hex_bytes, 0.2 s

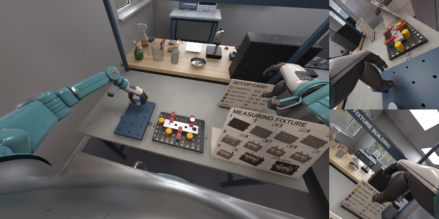R 378 275 322, 14 83 54, 20 -56 80, 65, tips 15 6 125, 24 87 125, 7 87 126. L -161 537 456, 0 100 -1, -100 0 -7, 42, tips 16 -19 124, 24 -75 126, 7 -75 125. Base. Head 14 53. Camera 660, 0 80 60, 100 0 0

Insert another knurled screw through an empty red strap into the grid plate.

80080080080080080050080080080080080080080080080075C8528428027EF678918800800800800800800800800800800800800800800
